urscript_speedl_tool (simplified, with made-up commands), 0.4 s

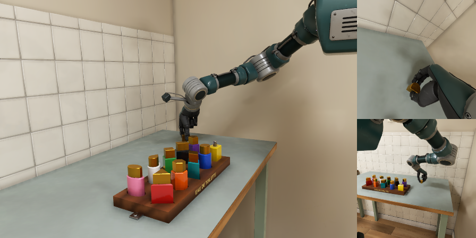R 23 261 1021, 0 100 0, -18 0 98, 19, tips 15 30 124, 24 64 125, 6 64 125, -10 41 58, -22 41 52. Base. Camera 316, 0 18 98, 100 3 0

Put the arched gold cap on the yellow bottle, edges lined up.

speedl(in_tool([-0.039, -0.185, -0.123, -0.01, 0.01, -0.91]), a=5)
rq_move(244)
set_thumb([0.000, 0.000, 0.000])
set_index([0.000, 0.000, 0.000])
set_middle([0.000, 0.000, 0.000])
set_ring([-0.002, 0.004, -0.006])
set_little([-0.001, 0.002, -0.003])
set_base([0.000, 0.000, 0.000])
